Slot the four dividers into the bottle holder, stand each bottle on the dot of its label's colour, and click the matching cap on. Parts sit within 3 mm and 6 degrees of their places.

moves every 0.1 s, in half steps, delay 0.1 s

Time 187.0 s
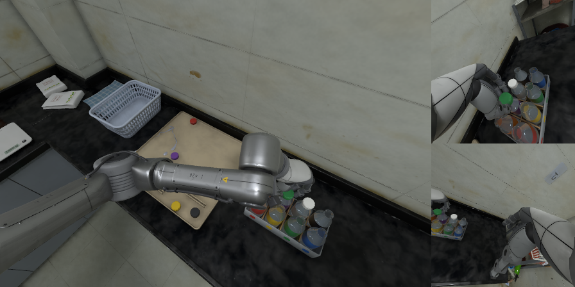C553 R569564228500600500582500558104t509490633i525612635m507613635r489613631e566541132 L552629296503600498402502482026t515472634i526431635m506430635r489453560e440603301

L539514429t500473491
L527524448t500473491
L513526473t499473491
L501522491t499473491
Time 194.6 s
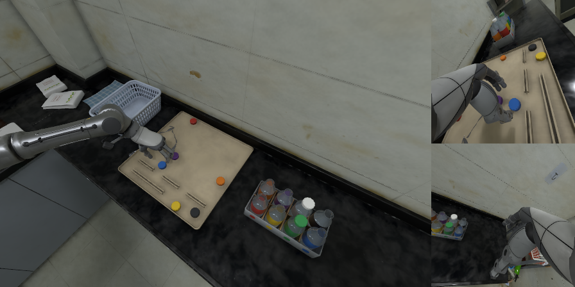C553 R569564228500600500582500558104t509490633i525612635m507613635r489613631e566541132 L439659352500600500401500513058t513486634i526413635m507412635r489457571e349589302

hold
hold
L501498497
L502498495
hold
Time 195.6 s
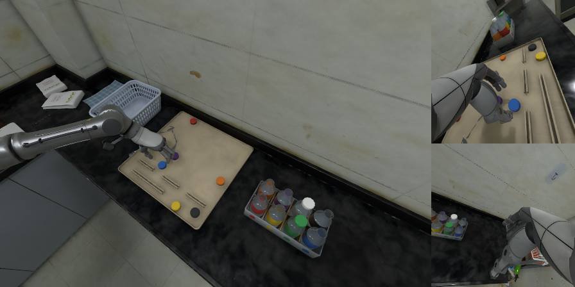C553 R568564228500600500582500558104t509490633i525612635m507613635r489613631e566541132 L439659351500600500401500513058t513486634i526413635m507412635r489457571e349590302

L497540497i500505500m500505500
L497548497501498502500t501495500i500505500m500505500
L499542496t501496500i500505500m500505500
L499526496i500505500m500505500
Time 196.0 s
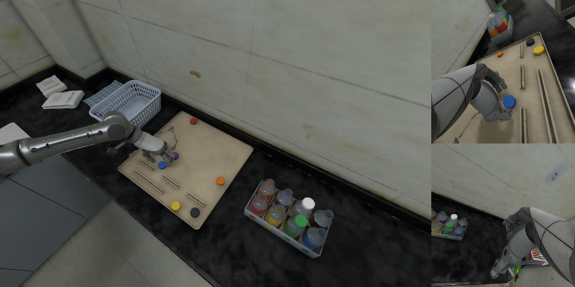C553 R568564228500600500582500558104t509490633i525612635m507613635r489613631e566541132 L438669351500600500401500512047t513481634i526418635m507417635r489457571e352596301

L499512496t500497500i500504500m500505500
Lt500497500i500504500m500505500
Lt500497500i500504500m500505500
Lt501497500i500504500m500505500
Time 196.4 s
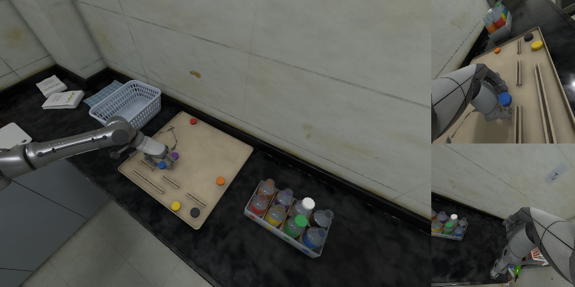C553 R568564228500600500582500558104t509490633i525612635m507613635r489613631e566541132 L438672351500600500401500512037t514477634i526424635m507424635r489457571e352597300

Lt500497500i500504500m500505500
Lt501497500i500504500m500505500
Lt500501500i500504500m500499500
Li500504500m500499500
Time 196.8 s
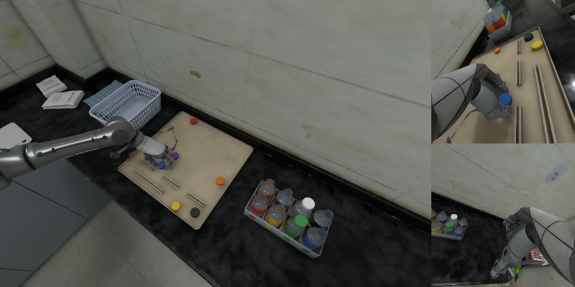C553 R569564228500600500582500558104t509490633i525612635m507613635r489613631e566541132 L438672351499600500401500512030t514476634i526429635m507428636r489457571e352597300

Li500504500
Li500505500
Lt500498500i499500500m500501500
Lt501488498i499503498m500505498r500500498
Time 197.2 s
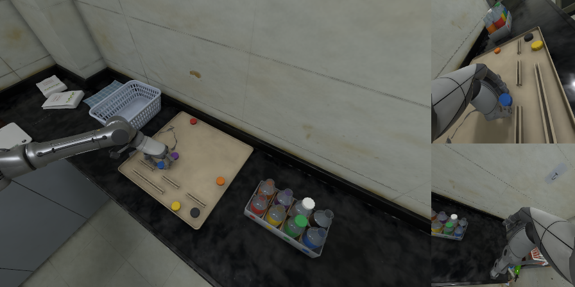C553 R568564228500600500582500558104t509490633i525612635m507613635r489613631e566541132 L438672351499600500401500512031t514477634i526433636m507427635r489457571e352597300

Lt501485497i499504498m500507498r500500497
Lt501487498i499506498r500500497
Lt501486497i499508498m499507498r500500497
L501496497t501483496i499509497m499508497r500500497
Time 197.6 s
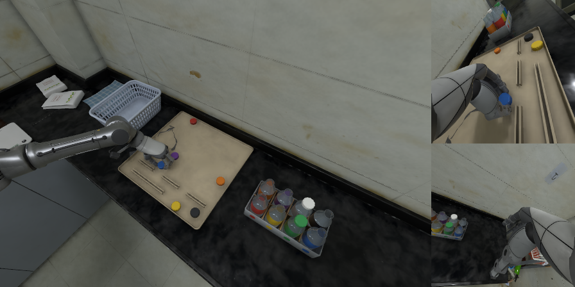C553 R568564228500600500582500558104t509490633i525612635m507613635r489613631e566541132 L438672351499600500401499512027t515474634i526432635m507429635r489457568e352597300

Lt501482495i498509497m500509496r500500497
Lt501480495i498511497m500510496r500499497
L499498498t501480495r500499497
Lt501480495r500499497
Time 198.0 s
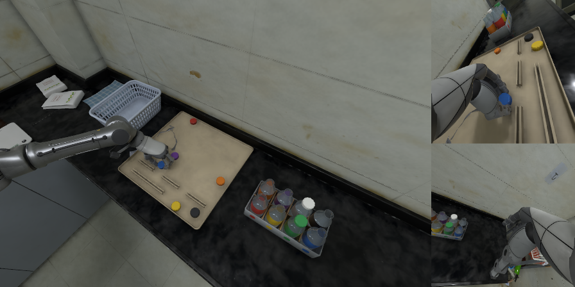C553 R569564228500600500582500558104t509490633i525612635m507613635r489613631e566541132 L439671351499600500401499512026t515474634i525433635m507430635r489456564e352597300

Lt501480495
Lt501480495r500499498
Lt501480495
L499486498t501480495m500509497r500498499
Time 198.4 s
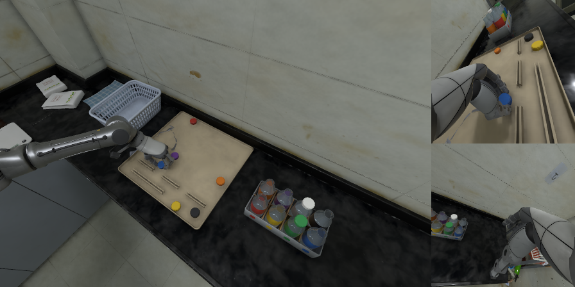C553 R568564228500600500582500558104t509490633i525612635m507613635r489613631e566541132 L439672351499600500401500512026t515474634i526433635m507430635r489455561e352597300

L500472496t501480495
L515456488t501480495
L532444479t501480495m499509497
L554440468499498498500t501480495
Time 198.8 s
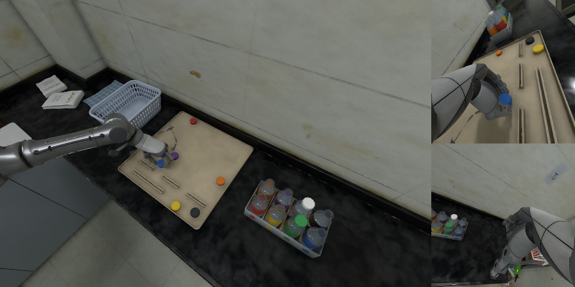C553 R568564228500600500582500558104t509490633i525612635m507613635r489613631e566541132 L441665350499600500401499512026t515474634i526433635m507430635r489453560e351593302

L571444457499496498500t500480495i499510497
L582448451500496500500t500479495
L586452447500496500500t501476493i498511496m500511496
L588460446499494498500t501474492i497513495m500512495
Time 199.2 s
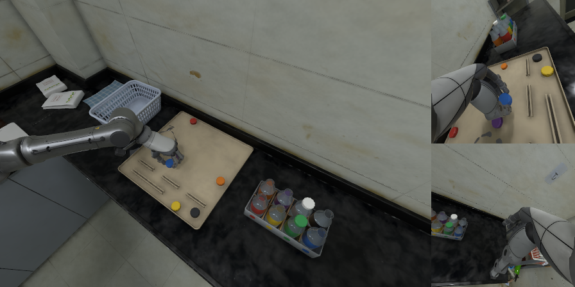C553 R569564228500600500582500558104t509490633i525612635m507613635r489613631e566541132 L459653339499600500400499509026t515474634i526433635m507430635r489453560e356592305

L590464445499494498500t501472491i497514495m499513495
L590466445499494498500t501472491
L590466445499494498500t501472492
L590468445499494498500t501473492
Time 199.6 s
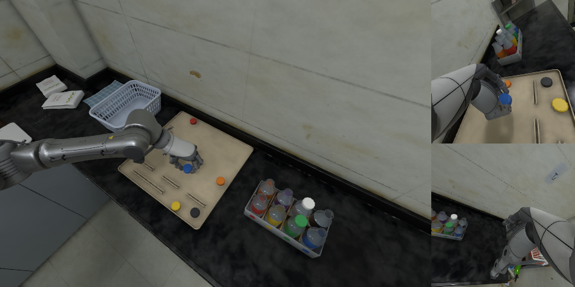C553 R569564228500600500582500558104t509490633i525612635m507613635r489613631e566541132 L476646330500600499400500505025t515473634i526434635m506430635r489453560e369598308

L592470444499494498500t501472491
L592474444499492498500t501472491
L592474444501492497500t501472491
L592474444501494497500t501472491
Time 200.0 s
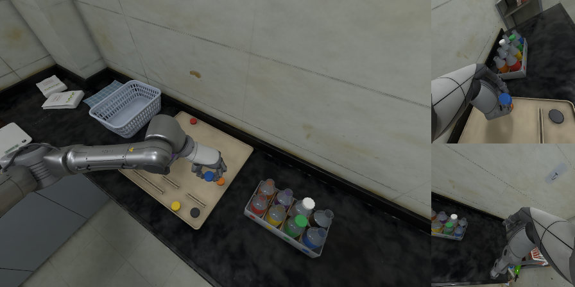C553 R569564228500600500582500558104t509490633i525612635m507613635r489613631e566541132 L496641318500600498400500499025t515473634i526434635m506430635r489453560e387604309

L592474444499494498500t501472491
L592476444499492498500t500472491
L591476442501492497500t500472491
L591476442501492497500t500472491
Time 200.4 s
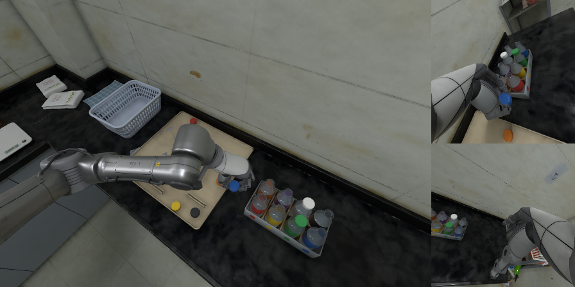C553 R569564228500600500582500558104t509490633i525612635m507613635r489613631e566541132 L517636307501600498400501494025t515473634i526434635m506430635r489453560e408609307

L590478445499492498500t500472491
L592480444499494498500t500472491
L592480444501494497500t500472491
L592482444502494499500t500472491
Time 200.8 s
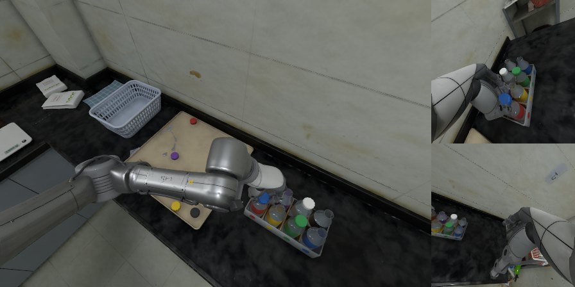C553 R569564228500600500582500558104t509490633i525612635m507613635r489613631e566541132 L537631295502600498401502489025t515473634i526434635m506430635r489453560e430609302

L592486444501494497500t500472491
L592492444501494497500t500472491m500513495
L590496445t500472491
L580506451501496497500t499472491
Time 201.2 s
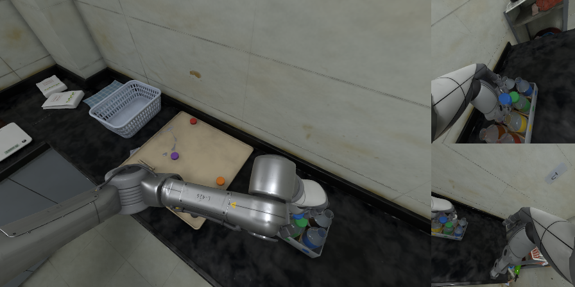C553 R569564228500600500582500558104t509490633i525612635m507613635r489613631e566541132 L558629283502600498401502484025t515473634i526434635m506430635r489453560e451606293

L566518461t499472491
L542526475499498498500t499472491
L517528489t499472491
L502520499t499472491
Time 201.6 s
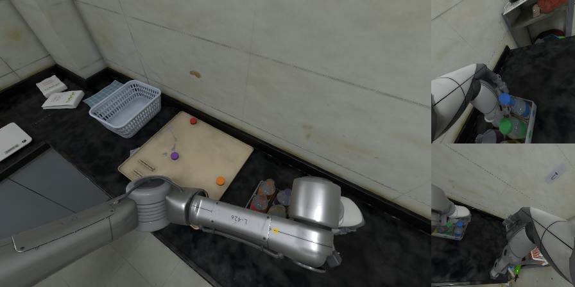C553 R569564227500600500582500558104t509490633i525612635m507613635r489613631e566541132 L571634276502600498402501482025t515473634i526434635m507430635r489453560e459606285

L496508501t499472491
Lt499472491
Lt499472491
Lt499472491
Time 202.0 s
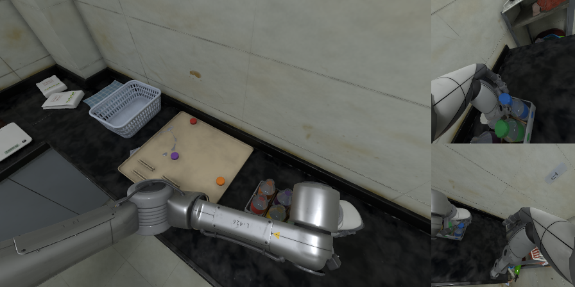C553 R569564227500600500582500558104t509490633i525612635m507613635r489613631e566541132 L571635276503600498402502482025t515473634i526434635m507430635r489453560e459606285

Lt499472491
L496498501t499472491
L495500504t499472491
Lt499472491
Lt498472491
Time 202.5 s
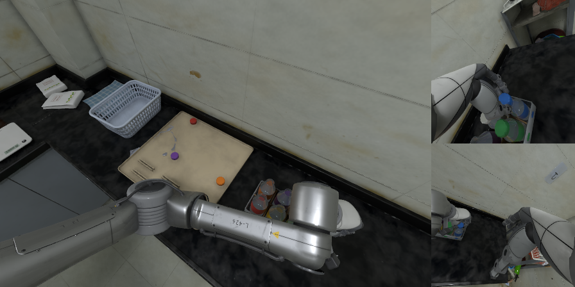C553 R569564227500600500582500558104t509490633i525612635m507613635r489613631e566541132 L571636276503600498402502482025t515473634i526434635m507430635r489453560e459607285

Lt498472491
Lt498472491
L497500499t498472491
L499510498502500499500t498472491
L501520497t498472491
L501518497t498472491
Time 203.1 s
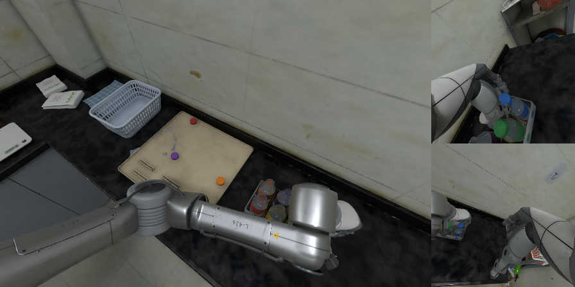C553 R569564227500600500582500558104t509490633i525612635m507613635r489613631e566541132 L571638276503600499402502482025t515474634i526434635m507430635r489453560e459608284

L499510498t498472491
L497508499t498472491i498513496
L496512500t498472491
L497514499t498472491
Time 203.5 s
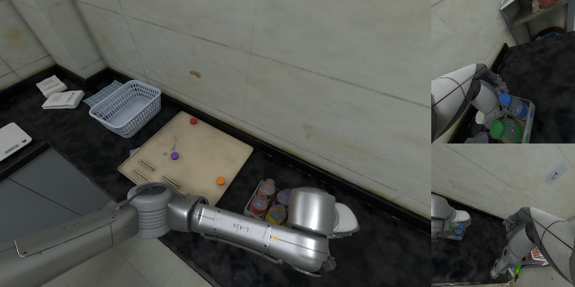C553 R569564227500600500582500558104t509490633i525612635m507613635r489613631e566541132 L571641276503600499402503482025t515473634i526433635m507430635r489453560e458609284

L497516499t498473491
L497516499t497473491
L496514500t497473491
L496514501t497473491
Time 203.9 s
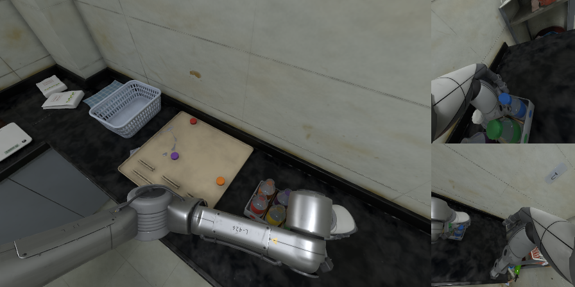C553 R569563227500600500582500558104t509490633i525612635m507613635r489613631e566541132 L571643276503600499402503483025t515473634i526433635m507430635r489453560e458610283

Lt497473491
Lt497473491
Lt497473491
L496508501t497473491
L496492500t497473491
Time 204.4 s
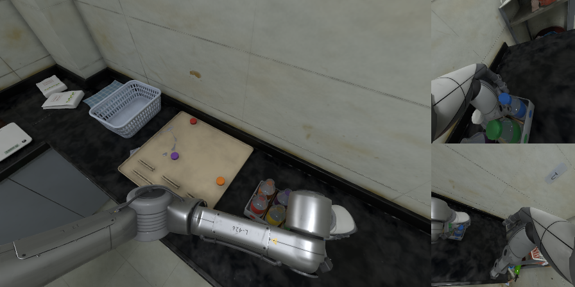C553 R569564227500600500582500558104t509490633i525612635m507613635r489613631e566541132 L571643276503600499402503483025t515473633i526434635m507430635r489453560e458610283

L496472501t497473491
L498454501t497473491
L497442499t497473492
L497436499t497473492
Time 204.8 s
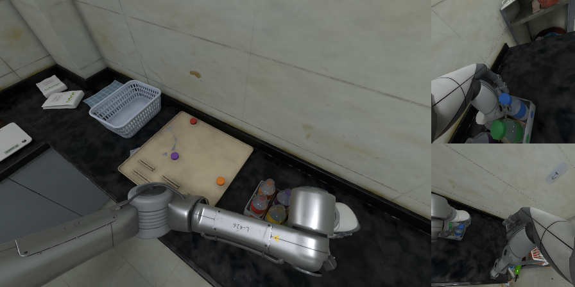C553 R569564228500600500582500558104t509490633i525612635m507613635r489613631e566541132 L571636276503600499402503482025t515473633i526433635m507430635r489453560e459607284

L499434498t497473492
L500440500t497473491
L498448501t497473491
L498462501t497473491
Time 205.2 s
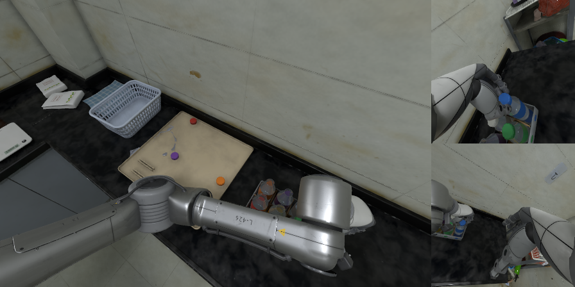C553 R569564227500600500582500558104t509490633i525612635m507613635r489613631e566541132 L572624276503600499402503482025t515473634i526433635m507430635r489453560e462601286

L497476499t496473491
L497488499t496473491i497514495
Lt496473491
Lt496473491
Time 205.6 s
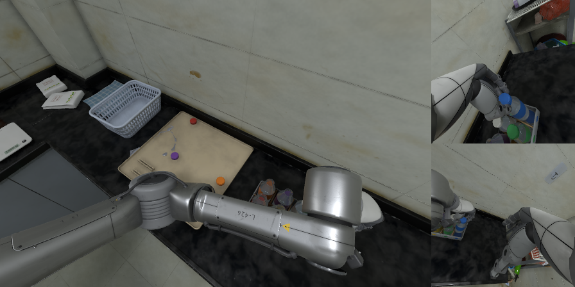C553 R569564227500600500582500558104t509490633i525612635m507613635r489613631e566541132 L572620276503600499402503482025t515473633i526433635m507430635r489453560e463600287

Lt496473491i498514495
L497500499t496473491
L497508497499498498500t496473491
L497518497t496473491
L497532497499500498500t496473491e493512498
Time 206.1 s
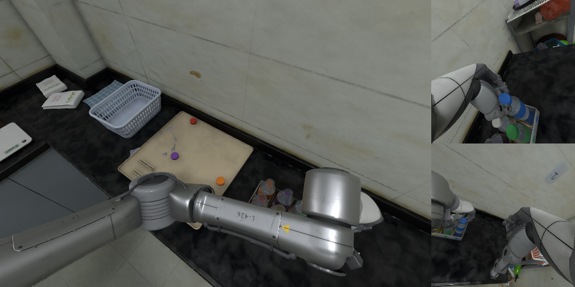C553 R569564227500600500582500558104t509490633i525612635m507613635r489613631e566541132 L572622275503600499402503482025t515473633i526434635m507430635r489453560e462601286

L497540499t496473491
L496542501t496473491
L496542501t496473491
L496544501t496473491
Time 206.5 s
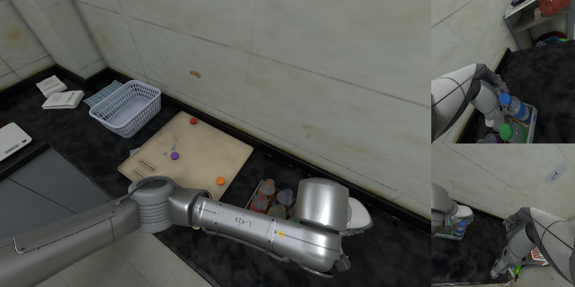C553 R569564227500600500582500558104t509490633i525612635m507613635r489613631e566541132 L572633275504600498402503482025t515473633i526434635m507430635r489453560e460605285

L496542501t496473491
L496540501t495473491
L496536501t495473491
L497526499t495473491
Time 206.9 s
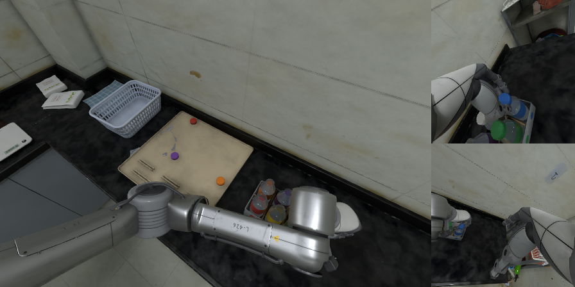C553 R569564227500600500582500558104t509490633i525612635m507613635r489613631e566541132 L572641276504600498402503482025t515473633i526434635m507430635r489453560e458609283

L497516499t495473491
L497506499t495473491
Lt495473491
Lt495473491
L498500501t495473491
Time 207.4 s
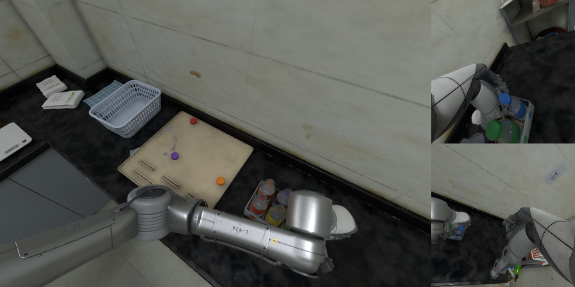C553 R569564227500600500582500558104t509490633i525612635m507613635r489613631e566541132 L572643276504600498402504482025t515474634i526434635m507430635r489453560e458610283

Lt496481495i498510497m500509497
Lt499494499i499503499m500503499
L496502500t500501500i500499500m500499500
L496500500
Li500499500m500499500
L498498501t500500499i500499500m500499500
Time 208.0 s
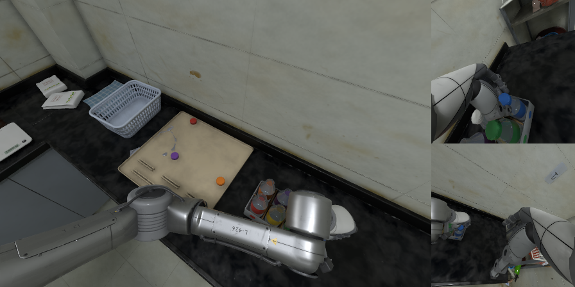C553 R569564227500600500582500558104t509490633i525612635m507613635r489613631e566541132 L572643276504600498402504482030t514476634i526432636m507428635r489453560e458610283

Lt500503500i500497500m500497500
Lt499506500i500491500m500492500r500502504
Lt499509501i500486500m500490500r500503507
Lt498509501i500486500m500490500r500503507
L497494499t499507500i499490500m500492500r500501506
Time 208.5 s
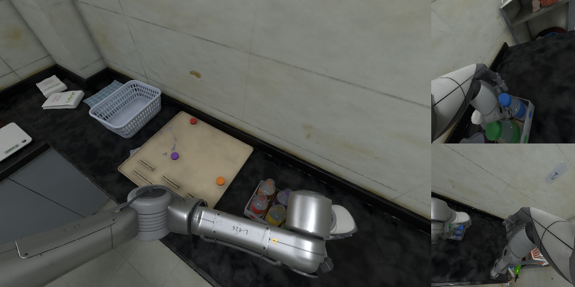C553 R569564227500600500582500558104t509490633i525612635m507613635r489613631e566541132 L572643276504600498402504482051t513485634i526417636m507417635r489456567e458610283

L497482499t500503500r500500504
L494468502t500499500
L485454510500498500500
L470448523500496500500r500500501
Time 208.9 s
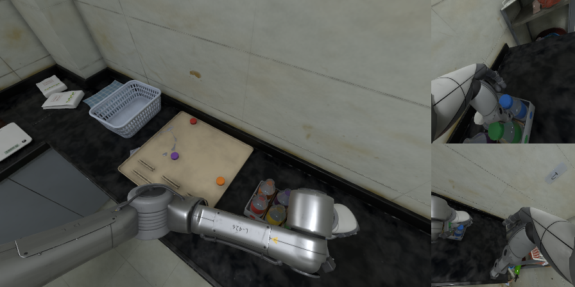C553 R569564227500600500582500558104t509490633i525612635m507613635r489613631e566541132 L571639276504600498402504482058t512487634i525413636m507412635r489456571e458608285

L447456540500492500500
L428472557499486503500
L418486565499482503500
L416496565501480502500e435510536
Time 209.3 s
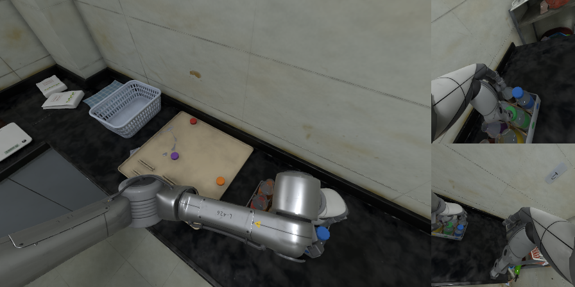C553 R569564227500600500582500558104t509490633i525612635m507613635r489613631e566541132 L557631287504600499404503472057t513486634i525413636m507412635r489456571e447610292

L416502565501478502500
L416506565500476504500
L417510563500476504500
L417512563501476504500
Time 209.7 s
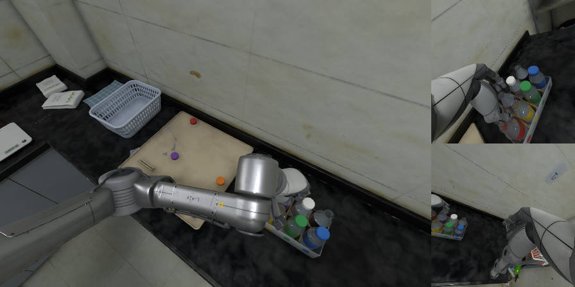C553 R569564228500600500582500558104t509490633i525612635m507613635r489613631e566541132 L542632299503600499409502458057t513486634i525413636m507412635r489456571e432613298

L416514565501474504500
L416516565499474503500
L418522565499476503500
L419528562501478502500
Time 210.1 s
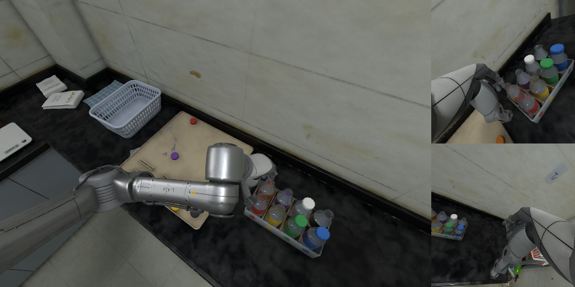C553 R569564228500600500582500558104t509490633i525612635m507613635r489613631e566541132 L524635313502600500419501442057t513486634i525413636m507412635r489456571e416616300

L422534559501480502500e434506507
L426542557501482504500
L433554552501486502500
L443564542501490502500
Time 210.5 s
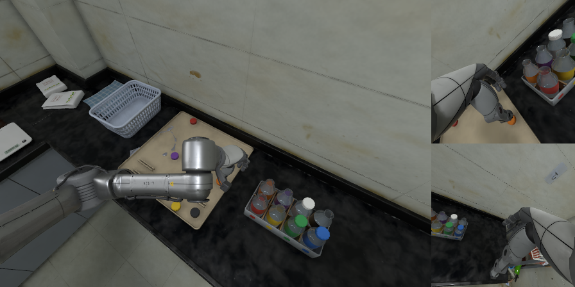C553 R569564228500600500582500558104t509490633i525612635m507613635r489613631e566541132 L508644326501600500428500431057t513486634i525413636m507412635r489456571e402618300

L460564529501494502500
L477560518
L490546506
L494528500502498499500
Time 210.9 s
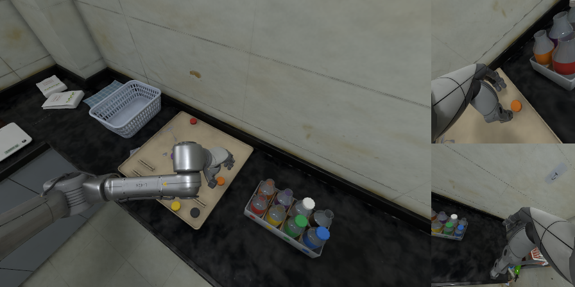C553 R569564228500600500582500558104t509490633i525612635m507613635r489613631e566541132 L500657332500600499430499429057t513486634i525413636m507412635r489456571e396622297

L497512499
hold
hold
hold
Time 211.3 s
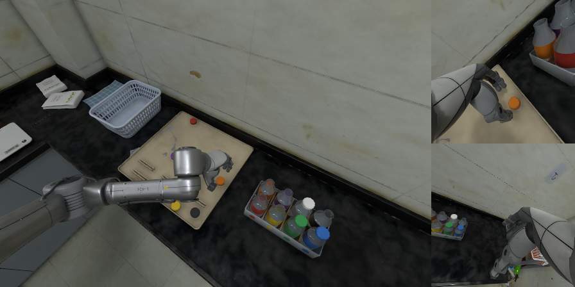C553 R569564228500600500582500558104t509490633i525612635m507613635r489613631e566541132 L500660332500600500431500428057t513486634i525413636m507412635r489456571e396623296

hold
hold
L500496496
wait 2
L499500498m500501500
L501512497t501496500i500504500m500504500
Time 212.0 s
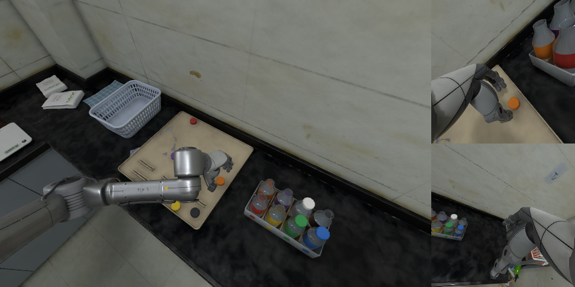C553 R569564228500600500582500558104t509490633i525612635m507613635r489613631e566541132 L500660332500600500431500428057t513486634i525413636m507412635r489456571e396623296

L502526499t501495500i500505500m500505500
L502540499i500505500m500505500
L500548500t501496500i500505500m500505500
L499542498t501496500i500506500m500505500
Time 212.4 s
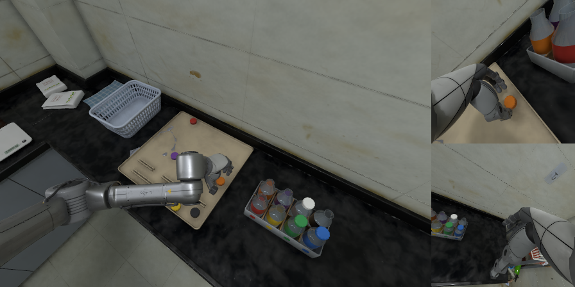C553 R569564228500600500582500558104t509490633i525612635m507613635r489613631e566541132 L501668332500600500431500428045t513481634i525419636m507419635r489456571e396625294

L499528498t501496500i500506500m500505500
L499512498t501496500i500506500m500505500
Lt501496500i500506500m500505500
Lt501496500i500506500m500505500
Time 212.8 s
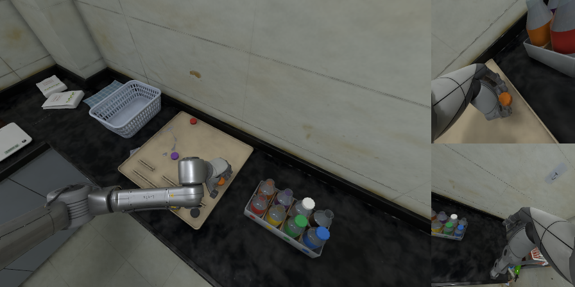C553 R569564228500600500582500558104t509490633i525612635m507613635r489613631e566541132 L501672332500600500431500428033t514476634i525427636m507425635r489456571e397627292

Lt501496500i500506500m500505500
Lt500501500i500504500m500506500
Lt501490498i500505498m500504498r500500499
Lt502478494i499509497m500508496r500500497
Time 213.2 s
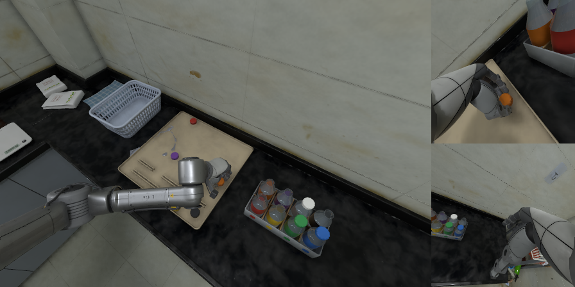C553 R569564228500600500582500558104t509490633i525612635m507613635r489613631e566541132 L501672332500600500431500428029t514476634i526431636m507430636r489456571e397627292

Lt503468490i498512496m499511495
Lt503471491m499512495r500500497
Lt503472491i498515495m500514494r500500497
Lt502472491r500500497
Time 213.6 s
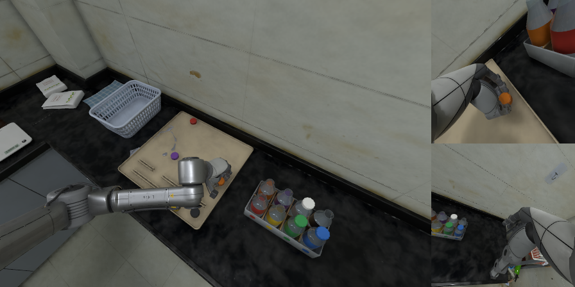C553 R569564228500600500582500558104t509490633i525612635m507613635r489613631e566541132 L501672332500600500431500428026t515472634i526431636m506429635r489456567e397627292

L499486498t502472491r500500497
L499470498t503472491m499514495r500499497
L503450497500502500500t503472491r500499497e506480521
L510436494498504501500t503472491r500499497
